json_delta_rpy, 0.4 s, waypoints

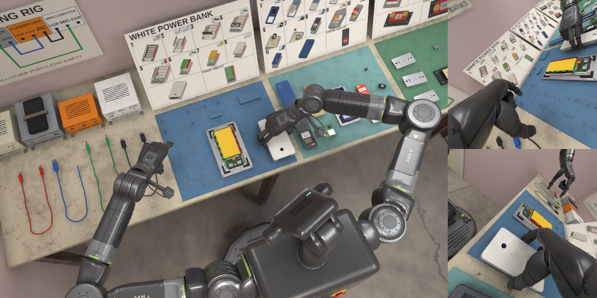R 453 -116 23, 0 0 -100, -1 100 0, 91, tips 15 -6 124, 24 99 125, 6 100 126, -10 41 66, -21 39 59. L 484 266 101, 20 -17 -97, -74 62 -26, 50, tips 15 -3 125, 16 -91 125, 7 -44 74, -10 -40 66, -22 -39 59. Base. Camera 55 209 1279, 32 -10 -94, -34 -94 -1

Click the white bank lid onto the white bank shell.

{"right": {"position": {"x": 0.0, "y": 0.0, "z": 0.3}, "grip": 0.77, "thumb": {"thumb_x": 0.1, "thumb_y": 10.3, "thumb_z": 0.1}, "index": {"index_x": -0.1, "index_y": -8.8, "index_z": 0.1}, "middle": {"middle_x": 0.0, "middle_y": -7.5, "middle_z": 0.0}, "ring": {"ring_x": -0.1, "ring_y": 0.1, "ring_z": -0.5}, "little": {"little_x": 0.9, "little_y": 0.0, "little_z": -0.5}}, "left": {"position": {"x": 0.1, "y": 0.0, "z": -0.1}, "thumb": {"thumb_x": 0.1, "thumb_y": 0.0, "thumb_z": 0.0}, "middle": {"middle_x": 0.0, "middle_y": -0.3, "middle_z": -0.6}, "ring": {"ring_x": -0.2, "ring_y": 0.1, "ring_z": -0.7}, "little": {"little_x": 0.8, "little_y": 0.0, "little_z": -0.5}}, "base": {"forward": 0.0, "left": -0.1, "turn_left": 0.0}}
